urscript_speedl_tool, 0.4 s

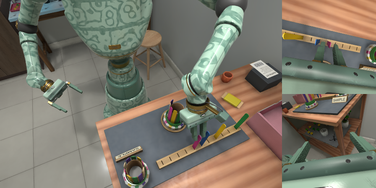R -365 648 439, 85 33 -41, -45 6 -89, 110. L 186 552 215, 17 90 -39, -92 0 -39, 22. Base. Camera 1495, -3 81 59, 100 4 0

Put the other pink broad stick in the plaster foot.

speedl(in_tool([0.000, 0.000, 0.000, 0.00, 0.00, 0.00]), a=5) # right
rq_move(0) # right
speedl(in_tool([0.002, -0.002, -0.003, 0.00, 0.00, 0.00]), a=5) # left
rq_move(203) # left
set_base([0.000, 0.000, 0.000])
